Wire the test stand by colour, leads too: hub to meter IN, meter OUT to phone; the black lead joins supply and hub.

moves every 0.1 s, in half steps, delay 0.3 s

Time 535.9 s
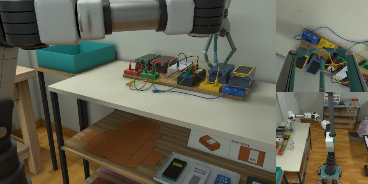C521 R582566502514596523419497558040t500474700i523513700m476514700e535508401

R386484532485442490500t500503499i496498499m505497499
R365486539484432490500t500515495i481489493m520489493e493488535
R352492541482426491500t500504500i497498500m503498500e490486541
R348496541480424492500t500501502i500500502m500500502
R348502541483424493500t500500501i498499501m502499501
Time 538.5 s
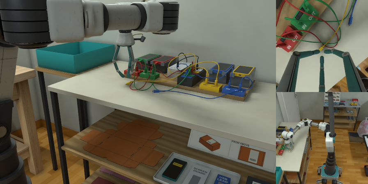C521 R484588531501600500464500407018t500484700i513508699m486508700e517513445

R496532505497514463500
R500536500499510476500
R504534498500506487500
R504524498
Rt500504500i498499500m503498500
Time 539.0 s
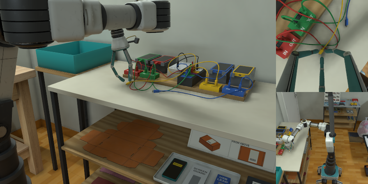C521 R486594531523597496457506410027t500480700i517510699m483510700e510514452

Rt500506500i496498500m505497500
Rt500506500i496498500m505497500
Rt500506500i496498500m505497500
Rt500503499i498499499m503498499
Rt500508497i492495497m508495497
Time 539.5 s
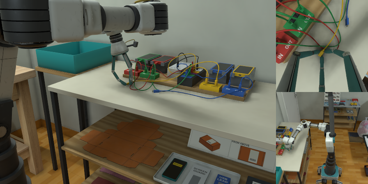C521 R486597531525597496455507411019t500485700i514508699m486508700e510515453

Rt500510496i490493496m511493495
Rt500509497m510494496
hold
hold
R498490483497492504500
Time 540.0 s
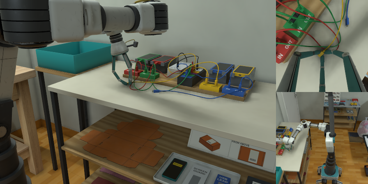C521 R486597531524597496456507411013t500487699i511509699m491507699e510516453

R499486467497482511500e530488471
R500486448495472516500
R500492439497466520500
R497496434498462522500
R498498431499460523500
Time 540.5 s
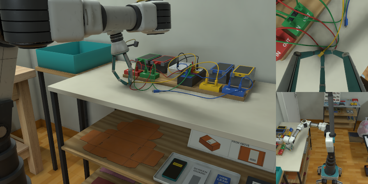C521 R486596527520598496463504407012t500487699i511509699m492507699e514514448

R497500434499462523500
R498502440499466521500
R497508456501474515500
R499514471500484509500
R497512486500492504500
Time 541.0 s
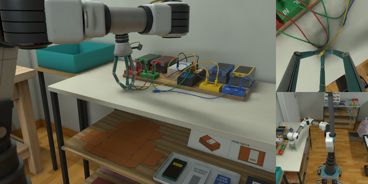C521 R485596514506600499489500401012t500487699i511509699m492507699e523515435

Rt500507498i494495498m505495498
Rt500502499i498498499m502498499
Rt500499500i501500500m499500500
Rt500499500i501501500m499501500
Rt500498500i502501500m498501500
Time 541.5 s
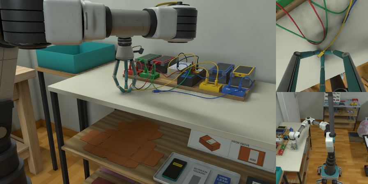C521 R484598509500600500499500400013t500487700i511509699m492507699e527517428

Rt500498500i502501500m498501500
Rt500494500i505502500m494503500
Rt500492500i505501500m492503500
Rt500492500m493502501
Rt500496500m496500501
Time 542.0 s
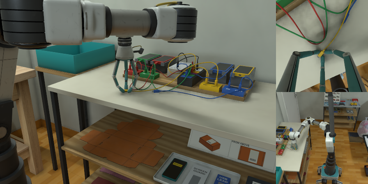C521 R484598509500600500499500400021t500483699i515511699m489510699e527517428

Rt500501500
Rt500501500i499499500m500499500
Rt500505498i494496498m506496498
Rt500501500i501500500m499500500
hold
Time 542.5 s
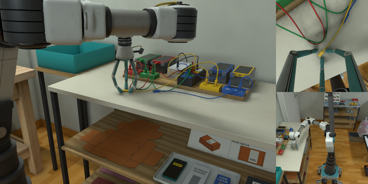C521 R484598509500600500499500400031t500477699i518511699m482511699e527517428

hold
R497498499500504500500
R497498499500508500500
R497500499500512500500
R496500497500514500500
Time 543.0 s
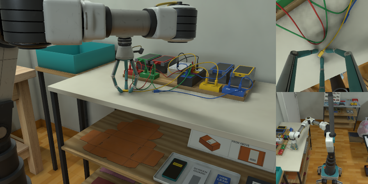C521 R484598509500600500498500400031t500478699i519511699m482511699e527517428

R495500498499514498500
R495500498499512498500
R495500498500508500500
R496502497502504499500
R496506497509502495500
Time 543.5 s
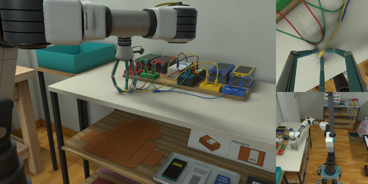C521 R484598509500600500489500401031t500478699i519511699m482511699e527518428

R495510496516500492500
R495510496516500492500m498499501
Rt500505500i497498500m502497501
Rm501498501
Rt500505500m501498501
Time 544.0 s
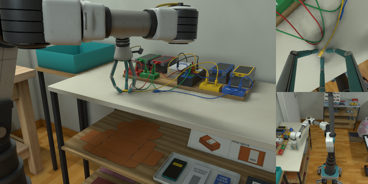C521 R484598509503600506487506401031t500478699i519511699m482512698e527518427

R500510500t500505500i497499500m501498501
Rt500505500i497499501
Rt500505500i497499501
Rt500505500i496499501
Rt500499500i500501500
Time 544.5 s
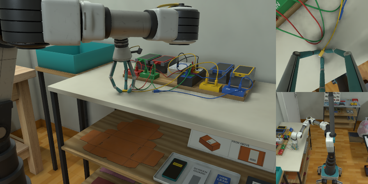C521 R484598509504600508487508401022t500487699i517509699m483511698e528518425

Rt500501499i499500500m498500501
Rt500507497i492496498m505496499
Rt500513495i485492495m512492496
Rt500516494i480488492m518489494
Ri481488493
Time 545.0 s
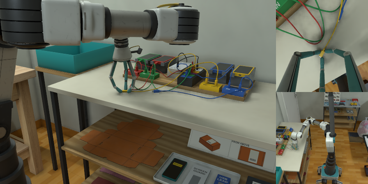C521 R484598509504600508487508401022t500488699i517509699m483511698e528518425

Ri483488494m515490495
Rt500515495i492489497
Ri493488497m512489497
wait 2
Ri493487496m512488496
hold
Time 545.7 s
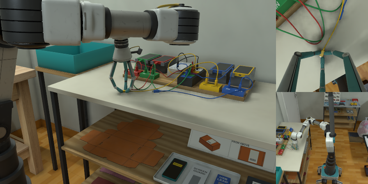C521 R484599509504600508487509401013t500490699i509509697m487510697e528519425

hold
R502504499i494487496m511487496
Rt500508497i497493498m505493498
Rt500501500i499500500m501500500
Rt500499500i501501500m499501500
R500504500t500499500i502501500m499501500
Rt500498499i503501500m498501500
Rt500497500m498502501
Rt500491500i508503501m493504502
Rt500490501i511503503m490505504
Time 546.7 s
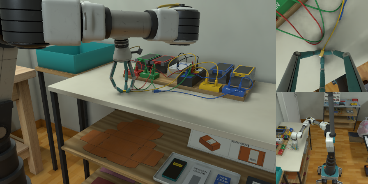C521 R484599509504600508487509401017t500487699i510509697m486510696e528519425

Ri512503503m487505504
Rt500499500i511503503m485506504
R497504499497500499500t500502500i509503503m484506504
R496502500495500503500i508503503m485506504
R496502500493500504500m485506504
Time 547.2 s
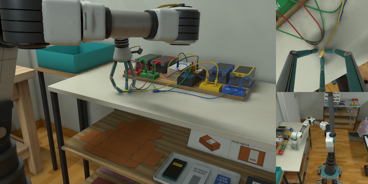C521 R484598509505600508487509401031t500476700i518510698m483511697e528519425

R496500500491500505500m487506504
R496500500491500505500i503502501m489506503
R495500503491500505500i501502501e493492513
R495498503493500504500i498501500m494504502
R496498500i497500500m497503501
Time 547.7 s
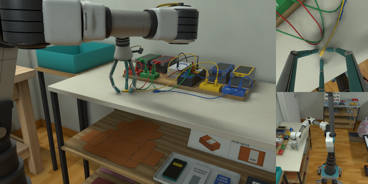C521 R484598509502600504486504401041t500478700i525512701m472514700e528518426

Ri496498499m500501500
Ri495498499m502500500
Ri496498499m503499500
Ri498499499m505499499
Rm505498499
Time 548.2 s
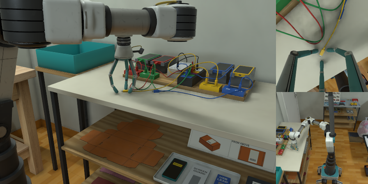C521 R483598509500600500486500401043t500478700i521512700m468518701e527517428

Rm505498499
Rm505497499
Rm505497499
Rm505497499
Rm504497500
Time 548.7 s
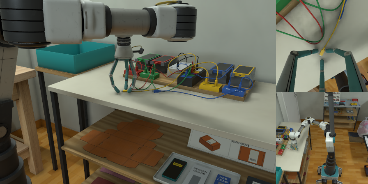C521 R483598509500600500486500401036t500478700i519511699m475515700e527517428

Rm503498500
hold
R499500498
hold
hold
hold
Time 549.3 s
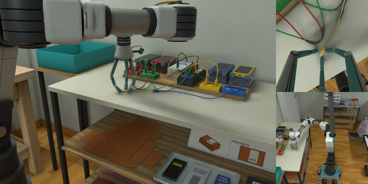C521 R484598509500600500486500401031t500478700i519511699m481511700e527517428

R499500498500494500500
R501500497499488498500
R501500497499484498500
R501500497500484500500
R501500497500490500500
R501500497502496499500
